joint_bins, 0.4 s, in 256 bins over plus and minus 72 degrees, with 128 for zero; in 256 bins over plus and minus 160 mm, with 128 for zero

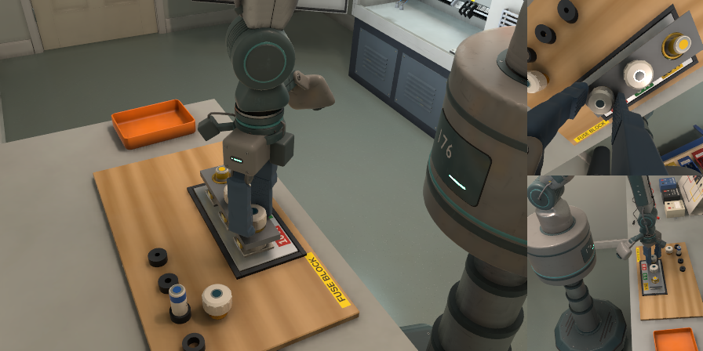R joints 0 46 123 0 11 -141, 464 0 74, 0 0 -100, -63 -77 0, 43. Torso joints 327. Camera 569 567 566, -15 -79 -60, -98 19 0

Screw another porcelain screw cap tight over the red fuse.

127 128 128 129 128 152 74 128
